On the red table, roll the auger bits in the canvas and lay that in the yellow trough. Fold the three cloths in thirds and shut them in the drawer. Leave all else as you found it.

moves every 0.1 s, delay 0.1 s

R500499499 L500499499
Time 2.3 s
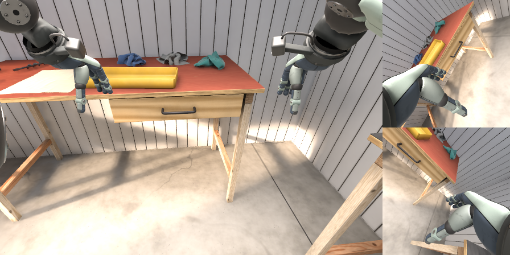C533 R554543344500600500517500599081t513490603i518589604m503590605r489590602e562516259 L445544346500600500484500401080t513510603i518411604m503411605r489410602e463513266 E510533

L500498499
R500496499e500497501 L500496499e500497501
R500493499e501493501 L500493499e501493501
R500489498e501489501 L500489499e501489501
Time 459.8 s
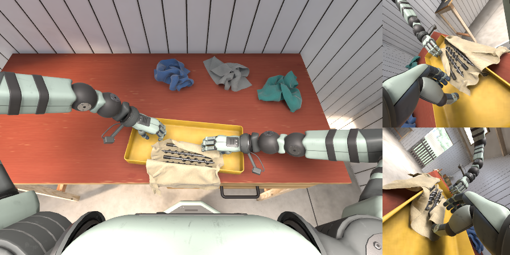C562 R519659310454588512412453506050t513508604i518571606m503570605r489571602e611583283 L465651319499600499400499504029t513481604i517439605m504440605r490440602e400555293 E500562

R499500499499500498500 L501508500501501499500t500499500i500501500m500501500e501509503
R500500499500500497500 L501509499t500493499i500505499m500503500e501510503
R500500499500500497500 L502509499t499505501i500499500m499500500e502509504
R499500499500500498500 L502509499
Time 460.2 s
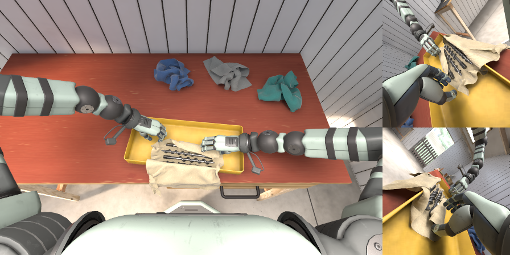C562 R519659310457590511410456507050t513508604i518571606m503570605r489571602e611582283 L466655319500600500400500505020t513476604i517443605m504442605r490441602e400558295 E500562

R499500499500500498500 L502509499m500499500
R500501499500500497500 L501509499
L501509499500501500500
R499500499499500498500 L501509499
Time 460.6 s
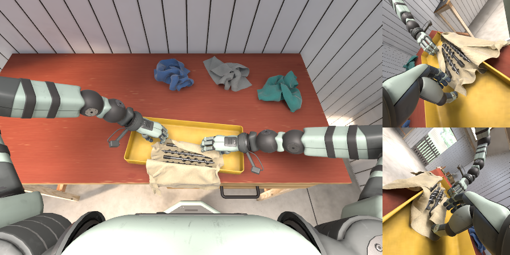C562 R519660310460591511409459507050t513508604i518571606m503570605r489571602e610582284 L467659319500600500400500505025t512480604i517441605m504441605r490441602e401560296 E500562

R499500499499500498500 L502507499
L501505499
R499500499500500499500 L501503499
hold
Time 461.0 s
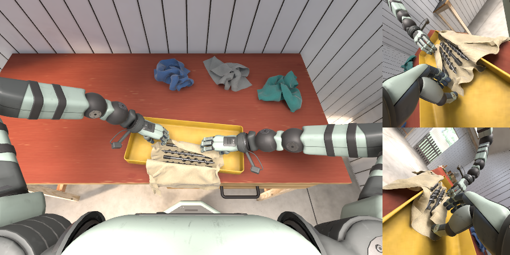C562 R518660309462592510408461507050t513508604i518571606m503570605r489571602e610581285 L467662319500600500400500506026t512480604i517441605m504441605r490441602e403562297 E500562

R500499499 L500500499
hold
hold
R501499498t500503500i500499500m500498500r500498500
R502499498501501500500t500506500i500495500m500495500r500495500
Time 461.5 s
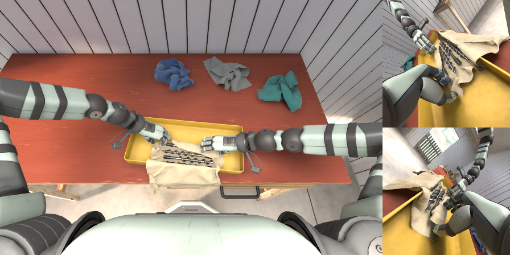C562 R519660309462592510408462507050t513508604i518571606m503570605r489571602e610581285 L467662319500600500400500506026t512480604i517441605m504441605r490441602e403562297 E500562

R503499498
R503499498t500505500i500495500m500495500r500495500
R502498499t500504500i500495500m500495500r500495500
R502498499t500504500i500495500m500495500r500495500
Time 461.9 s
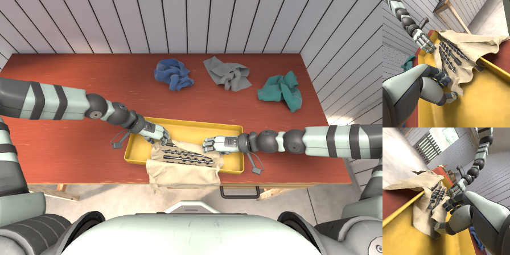C562 R520659309462592511408462508037t513514604i517565606m503564605r489564602e611581284 L467662319500600500400500506026t512480604i517441605m504441605r490441602e403562297 E500562

R502499499i500494500m500495500r500495500
R502499498t500503500i500494500m500495500r500495500
R502499498t500504500i500494500m500495500r500495500
R503499498i500494500m500495500r500495500
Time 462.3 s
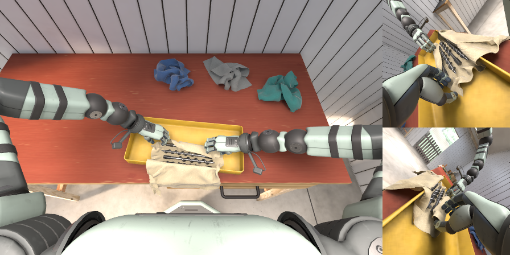C562 R521659309462592511408461508027t513518604i517558606m503558605r489558602e611580283 L467662319500600500400500506026t512480604i517441605m504441605r490441602e403562297 E500562

R503499499t500504500i500494500m500495500r500495500
R503499499t500504500i500494500m500495500r500495500
R502499499500500499500i500493500m500495500r500495500
R502500499t499504500i500493499m500494499r500495500
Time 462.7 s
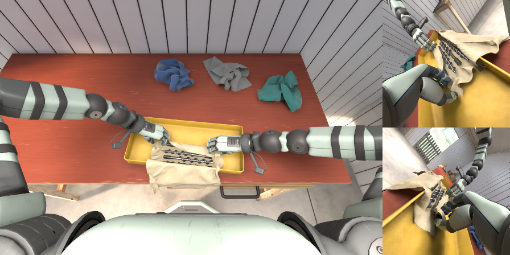C562 R522658309463592511408462508017t513522604i518551606m503552606r489552602e612580282 L467662320500600500400500506026t512480604i517441605m504441605r490441602e403562298 E500562

R503500499t499504500i500492499m500494499r500495500
Rt499500500i500492499m500495500r500495500
R502501499t500499500m500495500r500495500
Ri500494499m500495500r500495500
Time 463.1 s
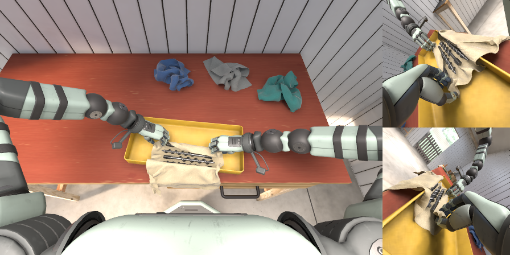C562 R522658309463592511408462508011t512523604i518546606m503547605r489546602e613579282 L467662320500600500400500506026t512480604i517441605m504441605r490441602e403562298 E500562

Ri500499499m500495500r500495500
Rm500494500r500494500
Rm500496500r500495500
R501503498t501516496i499491497m500495497
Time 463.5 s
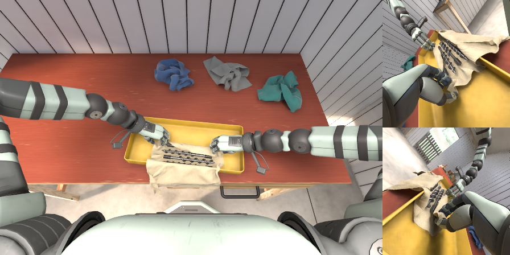C562 R522658309462592511408462507009t513523604i518544605m503545607r489540603e613579282 L467662320500600500400500506026t512480604i517441605m504441605r490441602e403562298 E500562

Rt503531487i498482492m501491494
Rt505535483i498480490m501489493
Rt504525488i498486493m501492496
hold
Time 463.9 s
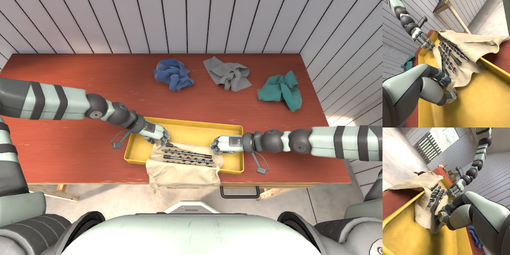C562 R523658309463592511408462508000t512534602i518540604m503541603r489538602e613579281 L467662320500600500400500506026t512480604i517441605m504441605r490441602e403562298 E500562

Rt504523489i498483492m502493497
Rt504524488i497483491m501492497
Rt504525487i497482490
Rt504527485i497480489m498491496
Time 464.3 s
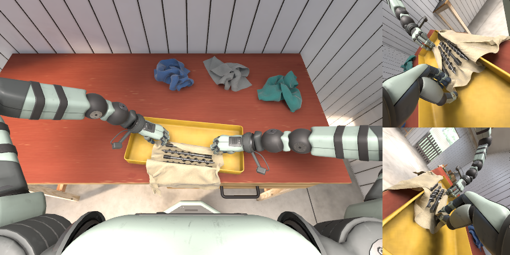C562 R522658309463592511408462508000t513534602i518540605m507541604r489538602e613579281 L467662320500600500400500506026t512480604i517441605m504441605r490441602e403562298 E500562

Rt504528484i497480488m498490495
Rt505529484i496479488m498489495
Rt505529483i496478487m500489494
Rt506530482m501488494
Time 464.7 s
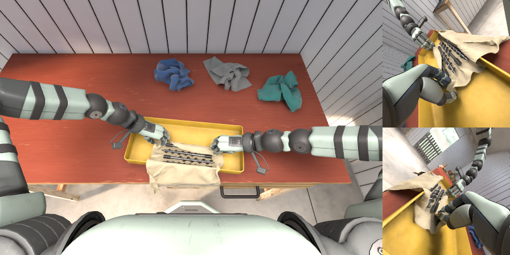C562 R522658309463592511408462507000t512535602i518540605m503540605r489538602e613579282 L467662320500600500400500505026t512480604i517441605m504441605r490441602e403562298 E500562

Rt506531481i496477486m501487493
Rt506532480
hold
Ri496476485
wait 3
R501503499
R501502499
R501501499
R501500499
R501499499
R501498499
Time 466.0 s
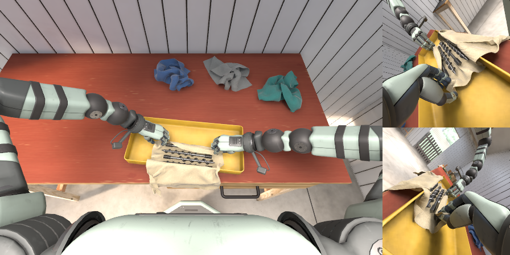C562 R523657309463592511408462508000t512535602i518540605m503540605r489538602e613579281 L467662320500600500400500506026t512480604i517441605m504441605r490441602e403562297 E500562

R501497499
R501497499
R501497499
R501497499
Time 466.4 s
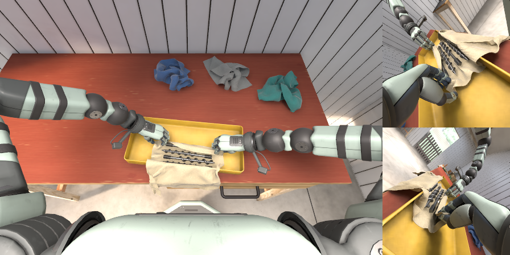C562 R523657309463592511408462508000t512535602i518540605m503540605r489538602e613578280 L467662319500600500400500506026t512480604i517441605m504441605r490441602e403562297 E500562

hold
Rm501486492
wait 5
L500500498
L499500497
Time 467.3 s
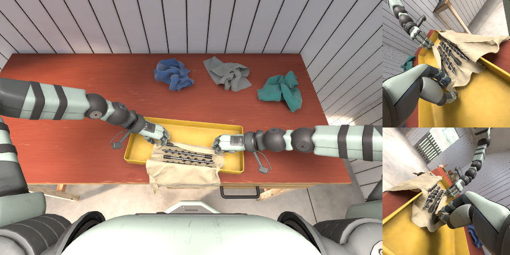C562 R523656309463592511408462508000t512535602i518540605m504540606r489538602e614578280 L467662319500600500400500506026t512480604i517441605m504441605r490441602e403562297 E500562

L499500496
L500500496
L500501496
hold
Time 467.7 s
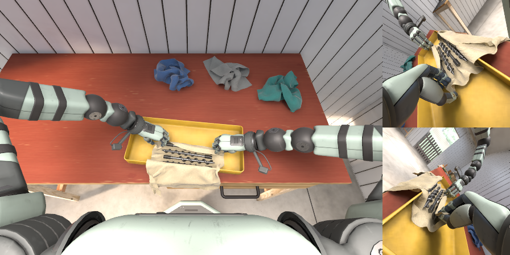C562 R523656309463592511408462508000t512535602i518540605m504540606r489538602e614578280 L467662318500600500400500506026t512480604i517441605m504441605r490441602e402562297 E500562

L499500498
hold
hold
hold
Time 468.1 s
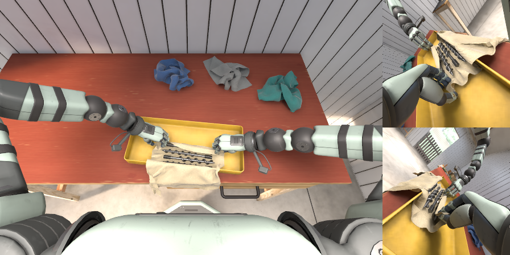C562 R523656309463592511408462508000t512535602i518540605m504540606r489538602e614578280 L467663318500600500400500506026t512480604i517441605m504441605r490441602e402562297 E500562

L500500499
L500501499
L500502499
L500503499
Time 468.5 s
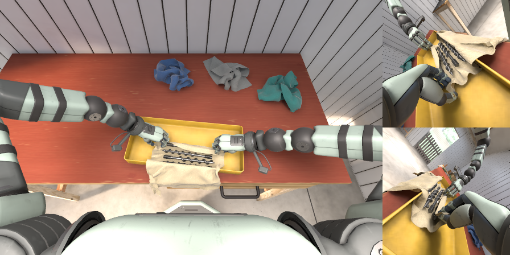C562 R523656309463592511408462508000t512535602i518540605m504540606r489538602e614578280 L467663318500600500400500505026t512480604i517441605m504441605r490441602e402563297 E500562

L500503499
L500502499
L500502499
Li500500501
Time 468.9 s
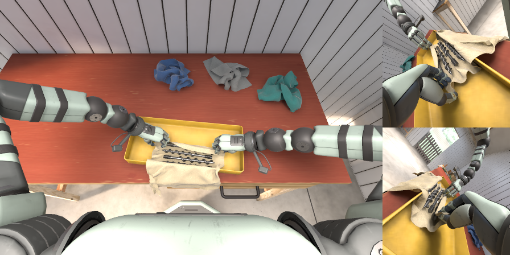C562 R523656309463592511408462508000t512535602i518540605m504540606r489538602e613578281 L467664318500600500400500505026t513480604i517442605m504442605r490441602e402563298 E500562

hold
Lm499499501
hold
L499503499
hold
Lt500497500i500503500m500503500r500503500
L500502499t500495500i500505500m500505500r500505500
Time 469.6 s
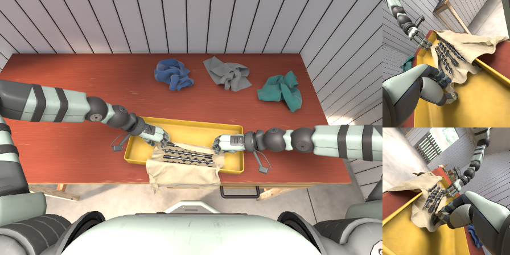C562 R523656309463592511408462508000t512535602i518540605m504540606r489538602e613578281 L467664318501600500400501506025t512480604i517443605m503442605r490441602e402563298 E500562

Li500506500
R499499499 L500502498t500495500i500506500m500505500r500505500
L500502498t500496500i500506500m500505500r500505500
Lt500496500i500506500m500505500r500505500
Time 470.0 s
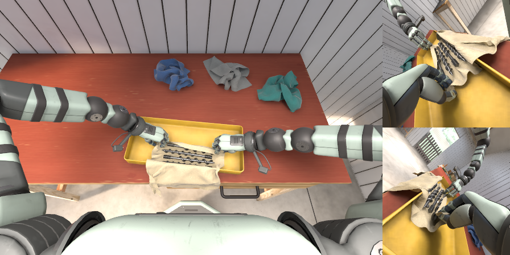C562 R523656309463592511408462508000t512535602i518540605m504540606r489538602e613578280 L468664318501600500400501506013t513475604i517450606m503448605r490448602e402563298 E500562

L500502499t500496500i500506500m500505500r500505500
L500502499t500495500i500506500m500505500r500505500
L500503498t500495500i500506499m500505500r500505500
L500503498t500495500i500507498m500505500r500505500
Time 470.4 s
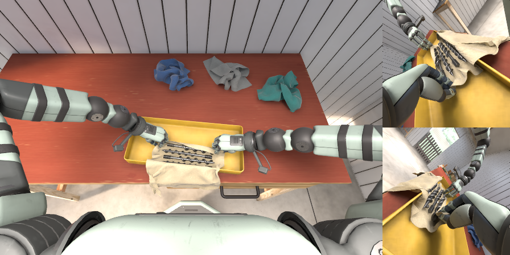C562 R523656309463592511408462508000t512535602i518540605m504540606r489538602e613578281 L468664318501600500400501506003t513471605i517456606m503454605r490454602e403563298 E500562

L500502498t500495500m500505500r500505500
Lt500494500m500506500r500505500
Lt500492499m501506499r500505500
Lt500491499
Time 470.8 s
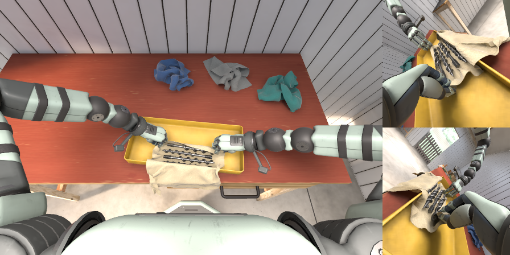C562 R523656309463592511408462508000t512535602i518540605m504540606r489538602e613578281 L469663318500600500400500506000t512469606i517460605m503459606r490459603e403563298 E500562

Lt501490498
L499502499t501488496
Lt503473488i499512495m501508496
Lt506462477i498520490m501513493
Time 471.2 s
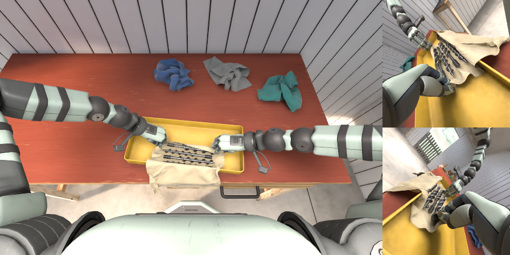C562 R523656309463592511408462508000t512535602i518540605m504540606r489538602e613578281 L469663318500600500400500506000t512464605i517458605m504461605r490461602e403563298 E500562

Lt507461473i498524486m501513492
Lm500512492
Lt507464475
Lt507468477i497521487
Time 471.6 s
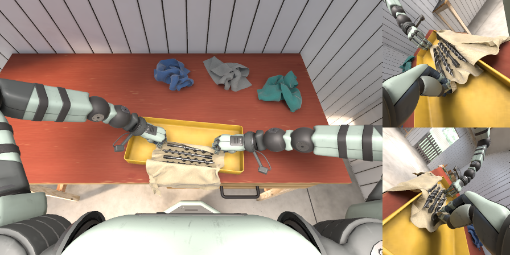C562 R523656309463592511408462508000t512535602i518540605m504540606r489538602e613578280 L469664318500600500400500506000t511456602i518460605m503463604r490461602e403563298 E500562

hold
L500500499
R500499502 L500498500500501500500i497521488
R500499504500499499500 L500496502
R500498507 L501494505501501500500t507471479
R500498508500499498500 L501494506
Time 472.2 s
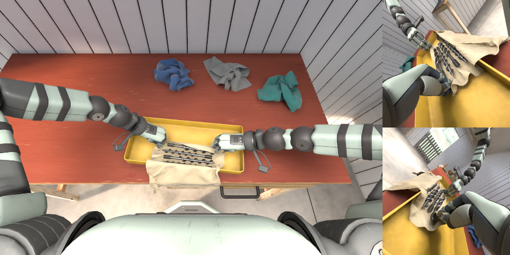C562 R523656310464593510407463507000t512535602i518540605m504540606r489538602e613577281 L469663319500600500400500507000t511455601i518460605m503463604r490461602e404563298 E500562

R500498509 L501494507501501500500i497522487
R500498508500500498500 L501495507501501500500
R501498508501500498500 L501495507502501500500
R500498508501500498500 L501496507502500500500
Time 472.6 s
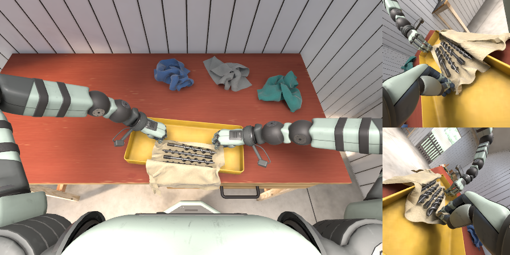C562 R524655314466593510407465507000t512535602i518540605m504540606r489538602e611576283 L469661322500600502400500508000t511454601i518460605m503463604r490461602e405561299 E500562

R500498509501500498500 L501497507502500500500t501506503i500499501m500496501r500497500
R500499509501500498500 L501497507502500500500t500507502
R501499509501500498500 L500497508503500500500t500507501i501499500
R501499508501500498500 L500496508503500500500t500502499i500504499m500499500
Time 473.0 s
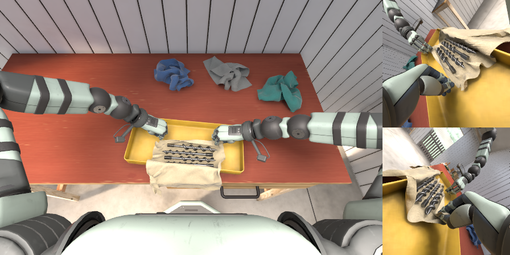C562 R524655318468594511406468506000t512536602i518540605m504540606r489538602e610575285 L470660325500600504400500508000t512457602i519456606m503460605r490459602e406560299 E500562

R500498508502500498500 L501496507503500500500t500498498i500506498m500500499
R500498508502500498500 L501496507503500500500t499502500i500503499m500499500
R501498508502500497500 L501495507504500500500t498503501i500501500
R501497508 L501495506504500500500t498503500
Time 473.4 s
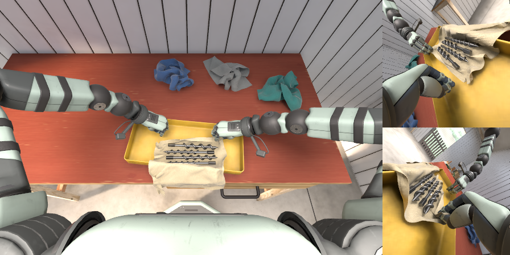C562 R524655322471595513405470505000t511536602i518539605m504540606r489538602e608573287 L470658329500600509400499508000t512458601i520458605m503461604r490458602e406559299 E500562

R500497508502501497500 L501494505503500500500
R500497507 L500494505503500500500
R500496507501500498500 L500493505
R501494507501500498500 L500493505
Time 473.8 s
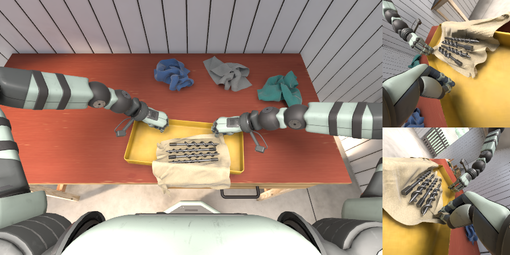C562 R524654325474596515404473505000t511536602i518540605m504540606r489538602e607572289 L470656332500599513400499508000t512458600i520457606m503461604r490458602e406558299 E500562

R501493507 L501492505501500500500i500501500
R501494506t507532480 L501492505t497503500
R501494506 L501492504
R500493506e500499501 L500492504
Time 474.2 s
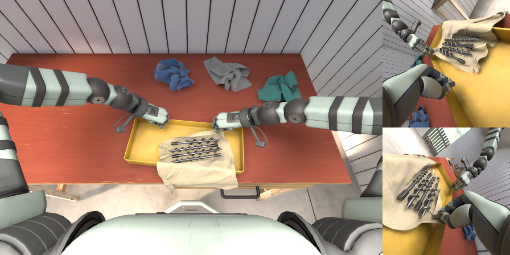C562 R525652328476596515403475505000t511536602i518540605m504540606r489538602e606570289 L470653334500599514400499508000t512459600i521458606m503461604r490458602e407556299 E500562

R500493505m501486491 L500493504
R500494504 L500494503
R501495503 L500496502i501499500
R500497502 L500497501
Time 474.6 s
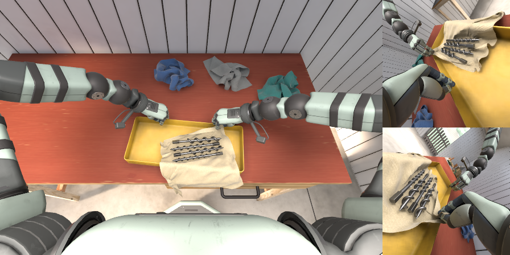C562 R525649331476596516403475505000t511537602i518540605m503541606r489538602e606569289 L471650336500599514400499508000t512459600i521458606m503461604r490458602e407555299 E500562

L500498500t497503500
hold
R500499499
Lt496502500
Lt496502500
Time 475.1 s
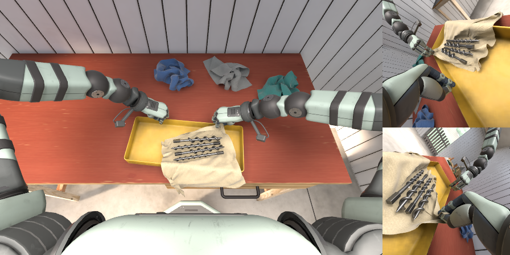C562 R525649331476596516403475505000t511537602i518540605m503541606r489538602e606569289 L471650337500599514400499508000t512460599i521459605m503462604r490458602e407555299 E500562

Lt496503500i502497501m499497502r500499500
L500500496499499500500t496507501i502493502m499493502r499495500
L501501492498498500500t496517502i503486503m499485503r499487501
L502502488497496500500t496524502i501480503m499481502r500485500
L503503484496496500500t498520502i500482502m500485500
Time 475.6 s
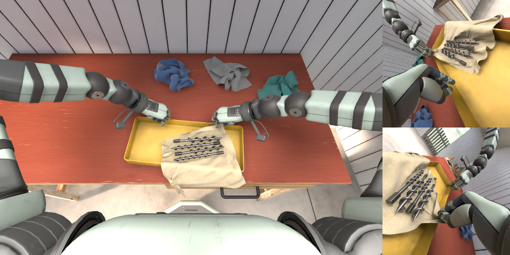C562 R525649331476596516403475505000t511537602i518540605m503541606r489538602e606569289 L471650334500599512400499505012t509473601i523448608m502449606r489448603e407555298 E500562

L503503483496495500500t501511501i498489500m501490499r500491499e495506498
L503503483496495499500t502504501i498493499
L503503483496495499500t502500501i498496499
L503503483496496500500i498496499r500499500
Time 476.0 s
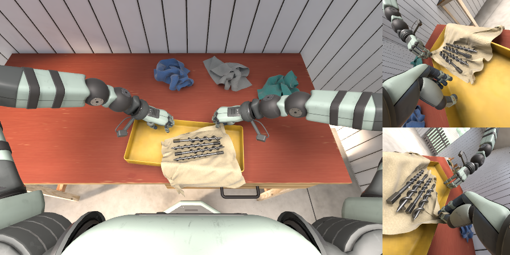C562 R525649331476596516403475505000t511537602i518540605m503541606r489538602e606569289 L473652327500600506400500498032t510484602i521439609m503439605r489439602e404557297 E500562

L503504484496496500500t501499501i498497498
L503503486497496500500t501499501
L502502489498497500500t501499501
L501501491498498500500t501499501i500501498
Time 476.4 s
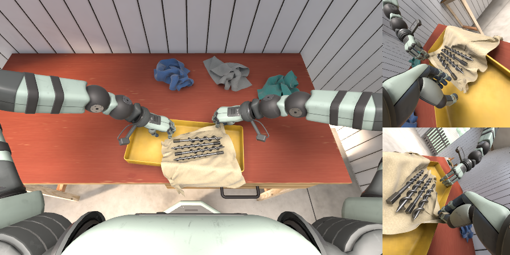C562 R525649331476596516403475505000t511537602i518540605m503541606r489538602e606569289 L474653322499600501400499493032t511483603i519437607m503439605r489439602e403557297 E500562

hold
L500500497t501499501i499502499
hold
hold
L501501499t501501500i500499500m500499500r500498500
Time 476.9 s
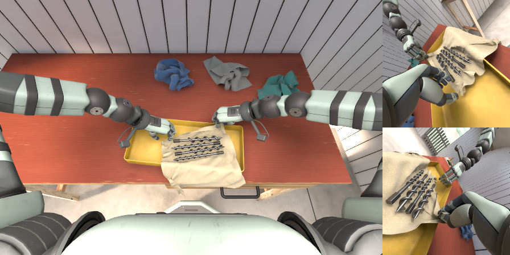C562 R525649331476596516403475505000t511537602i518540605m503541606r489538602e606569289 L474654320499600500400499492030t512482605i518439606m503439605r489439602e403558297 E500562

L501503498
L500506498500500499500
L499508497t500501500
L499508497
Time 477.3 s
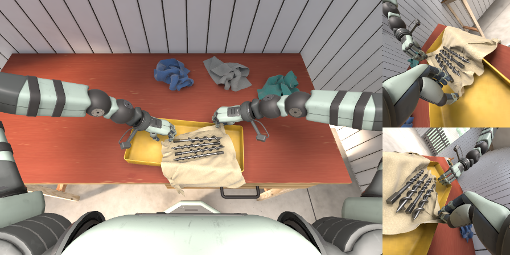C562 R525649331476596516403475505000t511537602i518540605m503541606r489538602e606569289 L474656320500600500400500492032t513483604i518438606m503438605r489437602e403559297 E500562

L500508497
L500508497500501500500
L500508497
Ri496476485 L500508498
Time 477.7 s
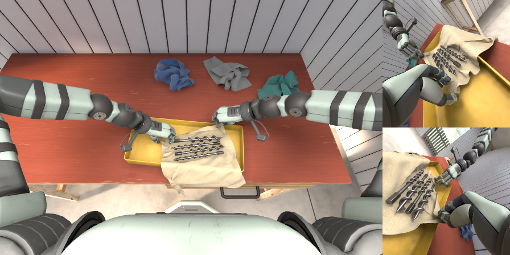C562 R525649331476596516403475505000t511537602i518540605m503541606r489538602e606569289 L474659319500600500400500493032t513483605i518438606m503438605r489437602e404562298 E500562

L500507497
L500505498
L500503498
hold
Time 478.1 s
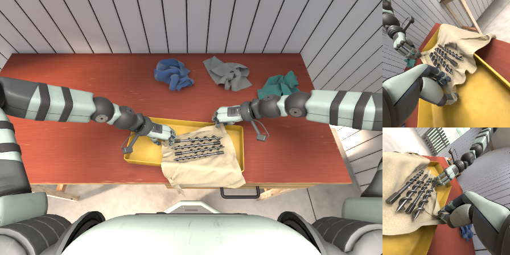C562 R525649331476596516403475505000t511537602i518540605m503541606r489538602e606569289 L474662319500600500400500493032t513483605i518438606m503438605r489437602e405563299 E500562

hold
L500500499
hold
hold
Lm501499500
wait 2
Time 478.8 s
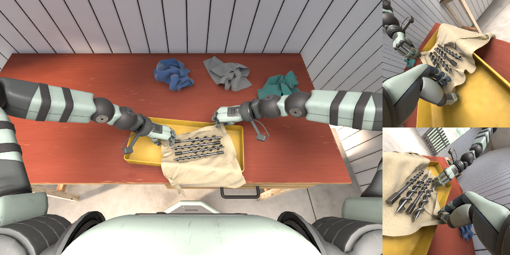C562 R525649331476596516403475505000t511537602i518540605m503541606r489538602e606569289 L474662319500600500400500493032t513483605i518438606m503438605r489437602e405563299 E500562

L500500499
L500501499
L500502499
L500502499
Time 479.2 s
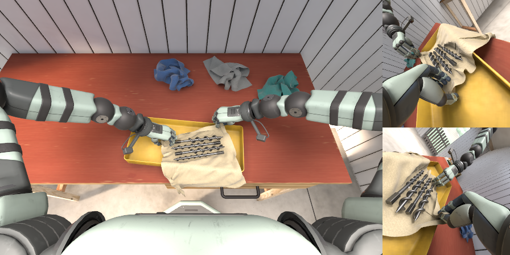C562 R525649331476596516403475505000t511537602i518540605m503541606r489538602e606569289 L474663319500600500400500493033t513483605i518438606m504438605r489437602e405564299 E500562

L500502499m499499500
hold
hold
hold
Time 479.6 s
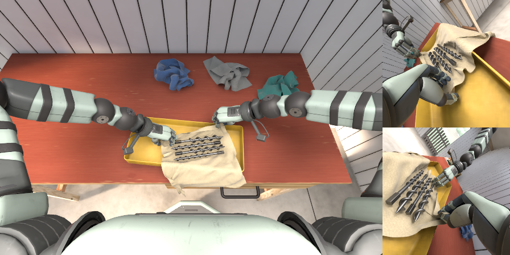C562 R525649331476596516403475505000t511537602i518540605m503541606r489538602e606569289 L474663319501600500400501493033t513483605i518438606m503438605r489437602e405564299 E500562

hold
Lt500498500i500503500m500501501r500502500
Lt500495500i500506500m500504501r500505500
L500501499i500506500m500505500
Lt500495500i500507500m500506500r500505500
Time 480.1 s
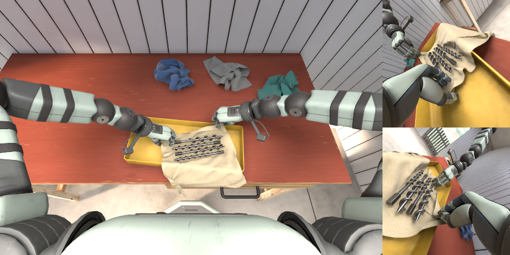C562 R525649331476596516403475505000t511537602i518540605m503541606r489538602e606569289 L474663319500600500400500493025t513480605i518443606m503441606r489441602e405564299 E500562

Lt500496500i500507500m500506500r500505500
Lt500496500i500506500m500505500r500505500
L499501499t500496500i500507500m500506500r500505500
L499502499t500496500i500507500m500506500r500505500
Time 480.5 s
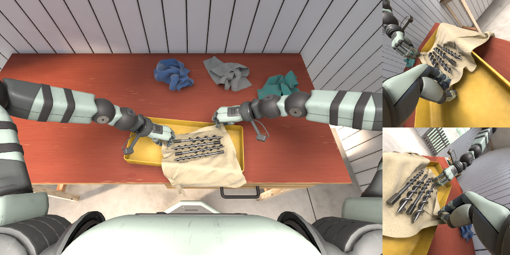C562 R525649331476596516403475505000t511537602i518540605m503541606r489538602e606569290 L474663319501600500400501493012t513475605i518451606m503448606r489447602e405564299 E500562

Lt500495500i500507500m500506500r500505500
Lt500495500i500508499m500506500r500505500
Lt500495500i500508498m500506500r500505500
Lt500495500i500507498m500506500r500505500
